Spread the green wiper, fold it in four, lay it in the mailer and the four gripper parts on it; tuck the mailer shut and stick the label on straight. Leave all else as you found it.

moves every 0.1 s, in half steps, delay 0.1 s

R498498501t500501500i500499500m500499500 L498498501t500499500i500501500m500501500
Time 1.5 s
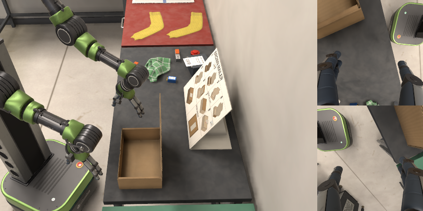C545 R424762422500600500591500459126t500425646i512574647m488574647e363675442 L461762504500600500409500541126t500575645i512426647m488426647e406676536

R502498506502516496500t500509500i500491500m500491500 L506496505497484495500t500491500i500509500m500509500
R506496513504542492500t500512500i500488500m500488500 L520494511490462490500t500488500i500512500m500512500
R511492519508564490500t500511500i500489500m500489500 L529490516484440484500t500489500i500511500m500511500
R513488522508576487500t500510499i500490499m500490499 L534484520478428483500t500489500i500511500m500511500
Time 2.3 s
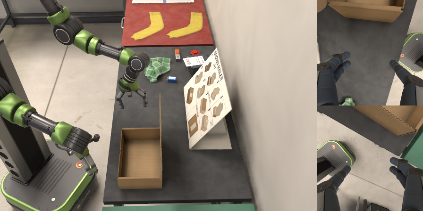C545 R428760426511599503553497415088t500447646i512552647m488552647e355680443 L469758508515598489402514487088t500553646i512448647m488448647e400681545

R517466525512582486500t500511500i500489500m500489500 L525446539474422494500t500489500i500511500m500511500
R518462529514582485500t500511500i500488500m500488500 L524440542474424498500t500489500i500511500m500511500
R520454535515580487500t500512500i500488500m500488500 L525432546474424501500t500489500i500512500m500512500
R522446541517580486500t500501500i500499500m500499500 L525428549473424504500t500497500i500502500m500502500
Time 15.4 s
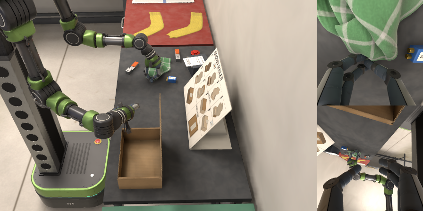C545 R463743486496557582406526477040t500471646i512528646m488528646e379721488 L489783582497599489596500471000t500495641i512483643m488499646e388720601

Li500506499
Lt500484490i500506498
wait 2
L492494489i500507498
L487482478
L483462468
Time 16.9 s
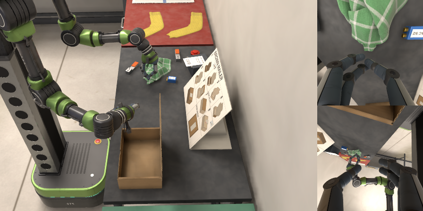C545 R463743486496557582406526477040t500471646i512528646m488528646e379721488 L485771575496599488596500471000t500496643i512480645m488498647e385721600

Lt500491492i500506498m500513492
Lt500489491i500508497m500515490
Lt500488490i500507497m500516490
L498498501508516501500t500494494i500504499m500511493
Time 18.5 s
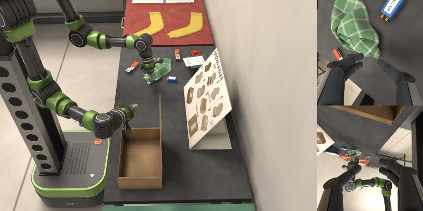C545 R463743486496557582406526477040t500471646i512528646m488528646e379721488 L484770576498589545527544414031t500525645i512478647m488477647e398718594

L494514512534568510500
L497526520534568510500
L497538524534568510500
L499534520526554509500
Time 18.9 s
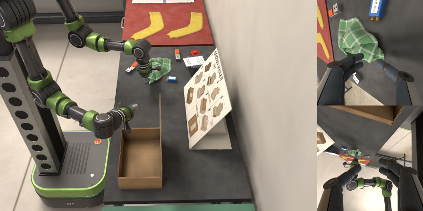C545 R463743486496557582406526477040t500471646i512528646m488528646e379721488 L483772578511581558496558419030t500524646i512478647m488477647e397718592

L499522513516532506500
hold
hold
hold
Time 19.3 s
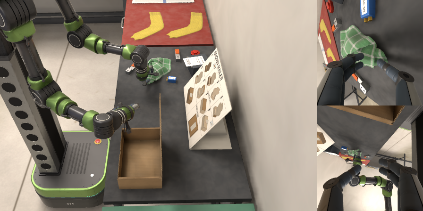C545 R463743486496557582406526477040t500471646i512528646m488528646e379721488 L484777581522574563475567430030t500524646i512478647m488477647e396718592

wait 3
L500498503
hold
hold
L500498503
hold
hold
L501502509
L503506515
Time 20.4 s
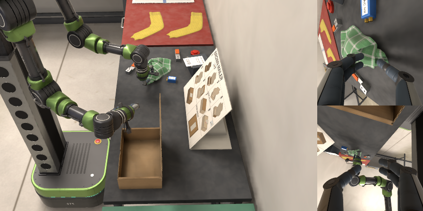C545 R463743486496557582406526477040t500471646i512528646m488528646e379721488 L484776581522574563475567430030t500524646i512478647m488477647e396718592

L507508524
L510506528
L511504529
L510500528
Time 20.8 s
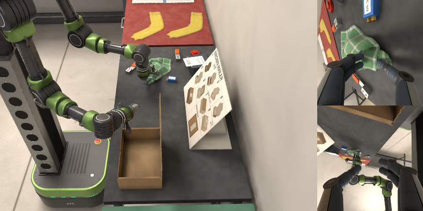C545 R463743486496557582406526477040t500471646i512528646m488528646e379721488 L486778585522574563475567430030t500524646i512478647m488477647e397718593

L505498521
hold
hold
L500500503t500495500i500505500m500506500
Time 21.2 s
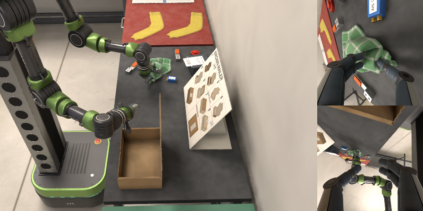C545 R463743486496557582406526477040t500471646i512528646m488528646e379721488 L487778588522574563475567430030t500524646i512478647m488477647e397718594

Lt500494500
Lt500494500i500505500m500506500
Lt500494500i500506500m500507500
Lt500494500i500505500m500506500
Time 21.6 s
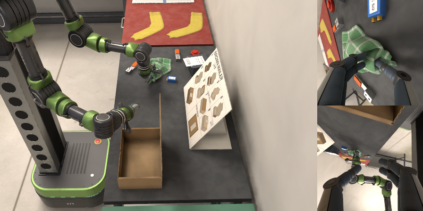C545 R463743486496557582406526477040t500471646i512528646m488528646e379721488 L487778588522574563475567430019t500519646i512482647m488483647e397718594

Lt500494500i500505500m500507500
Lt500494500i500506500m500507500
Lt500494500i500506500m500507500
Lt500494499i500506499m500507499
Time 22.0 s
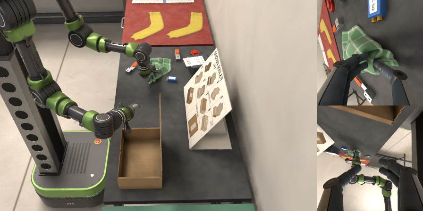C545 R463743486496557582406526477040t500471646i512528646m488528646e379721488 L487778588522574563475567430005t500512646i512488647m488490647e397718594

Lt500494499i500506499m500507499
Lt500494500i500506500m500507499
Lt500498500
Lt500499499i500506499m500504498
Lt500495498i500504498m500505498
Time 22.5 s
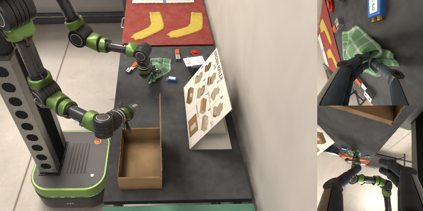C545 R463743486496557582406526477040t500471646i512528646m488528646e379721488 L487778588522574563475567430000t500509647i512492648m488494649e397718594

Lt500485493i500510495m500512494
Lt500476488i500516492m500519491
Lt500472484i500521489m500523488
L498500501m500522488
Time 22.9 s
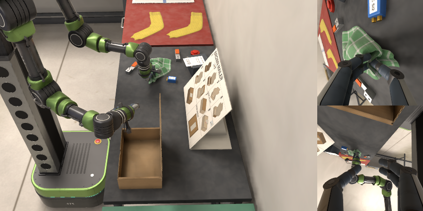C545 R463743486496557582406526477040t500471646i512528646m488528646e379721488 L487778588522574563475567430000t500507646i512494647m488496647e397718594

Lt500474484
hold
L498500501
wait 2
L498500501
hold
L498502501
hold
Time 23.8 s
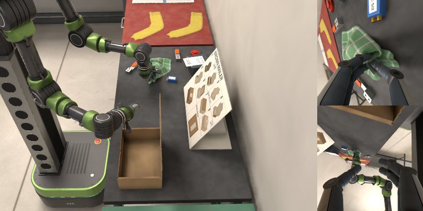C545 R463743486496557582406526477040t500471646i512528646m488528646e379721488 L487778588522574563475567430000t500506646i512494647m488497647e397718594

hold
hold
hold
Rt500499500i500501500m500501500 L498466501487498502500
L498430501471494504500
